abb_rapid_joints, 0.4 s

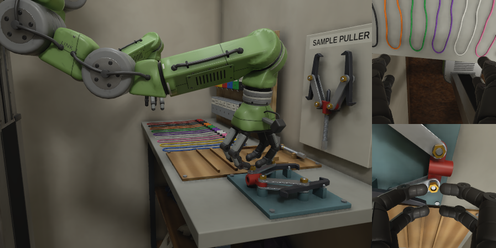R joints 17 -12 61 56 137 137 -71, 477 -281 45, -2 15 -99, -100 -9 1, 15, tips 18 -15 130, 18 16 131, -18 15 130, -18 -15 131. L joints 27 -32 79 69 65 -154 129, 393 355 119, 0 0 -100, 0 -100 0, 126, tips 18 74 147, 18 -74 147, -18 -74 147, -18 74 147. Torso joints 788. Base. Camera 153 -828 259, 30 94 -18, 95 -31 -1
T_ROB_R: MoveAbsJ [16.8,-12.5,60.7,55.7,136.7,136.6,-71.0], vmax, fine, tool0;
T_ROB_R: g_MoveTo 15.0;
T_ROB_R: Set_thumb [18.3,-15.4,130.3];
T_ROB_R: Set_index [18.4,15.6,130.6];
T_ROB_R: Set_middle [-18.4,14.8,130.2];
T_ROB_R: Set_ring [-18.4,-14.9,130.6];
T_ROB_L: MoveAbsJ [26.8,-32.0,78.5,68.7,65.4,-154.3,128.7], vmax, fine, tool0;
T_ROB_L: g_MoveTo 126.1;
T_ROB_L: Set_thumb [18.4,74.0,146.6];
T_ROB_L: Set_index [18.4,-74.1,146.5];
T_ROB_L: Set_middle [-18.4,-74.1,146.5];
T_ROB_L: Set_ring [-18.4,74.1,146.5];
Set_torso [787.6];
Set_base [0.0,0.0,0.0];

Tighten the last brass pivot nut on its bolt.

T_ROB_R: MoveAbsJ [14.9,-13.7,72.0,40.4,131.0,136.1,-127.6], vmax, fine, tool0;
T_ROB_R: g_MoveTo 14.7;
T_ROB_R: Set_thumb [18.3,-14.7,130.1];
T_ROB_R: Set_index [18.4,15.3,130.3];
T_ROB_R: Set_middle [-18.4,14.2,130.1];
T_ROB_R: Set_ring [-18.4,-15.0,130.7];
